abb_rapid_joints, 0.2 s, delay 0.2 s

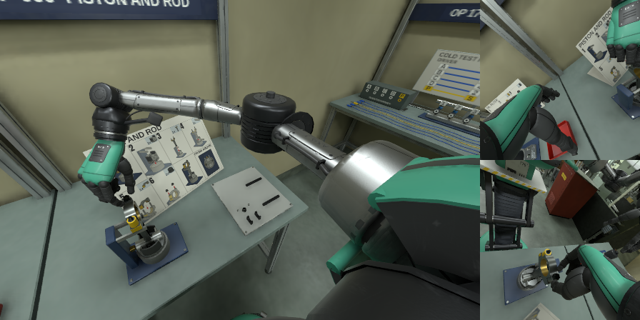R joints 88 12 -85 62 121 -90 -86, 461 36 234, 0 -2 -100, -72 69 -1, 10, tips 15 29 124, 15 65 126, 6 43 74, -10 40 66, -21 39 59. L joints 54 85 -37 135 71 -79 50, 401 271 312, 0 0 -100, -100 0 0, 96, tips 15 12 123, 21 -106 124, 4 -106 125, -13 -107 122, -28 -104 102. Torso joints 344. Base. Camera 89 -46 581, 63 -42 -65, -54 -84 2
T_ROB_R: MoveAbsJ [88.4,12.1,-84.9,61.9,121.3,-90.3,-85.7], vmax, fine, tool0;
T_ROB_R: g_MoveTo 10.4;
T_ROB_R: Set_thumb [15.3,28.8,124.4];
T_ROB_R: Set_index [15.4,65.1,125.8];
T_ROB_R: Set_middle [6.0,43.5,74.0];
T_ROB_R: Set_ring [-10.1,40.4,65.7];
T_ROB_R: Set_little [-21.3,39.5,59.3];
T_ROB_L: MoveAbsJ [54.0,85.0,-36.6,135.4,70.9,-78.6,49.6], vmax, fine, tool0;
T_ROB_L: g_MoveTo 96.0;
T_ROB_L: Set_thumb [15.1,12.0,123.1];
T_ROB_L: Set_index [21.1,-105.7,124.2];
T_ROB_L: Set_middle [4.0,-106.2,125.3];
T_ROB_L: Set_ring [-12.5,-106.9,121.5];
T_ROB_L: Set_little [-28.1,-104.4,102.2];
Set_torso [344.1];
Set_base [0.0,0.0,0.0];

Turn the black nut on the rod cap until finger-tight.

T_ROB_R: MoveAbsJ [89.0,19.7,-86.3,73.1,120.4,-77.4,-69.1], vmax, fine, tool0;
T_ROB_R: g_MoveTo 10.3;
T_ROB_R: Set_thumb [15.2,28.5,124.3];
T_ROB_R: Set_index [14.8,64.8,125.0];
T_ROB_R: Set_middle [5.9,43.6,74.2];
T_ROB_R: Set_ring [-10.1,40.4,65.4];
T_ROB_R: Set_little [-20.7,39.8,58.4];
T_ROB_L: MoveAbsJ [54.0,85.1,-36.6,135.4,70.9,-78.6,49.6], vmax, fine, tool0;
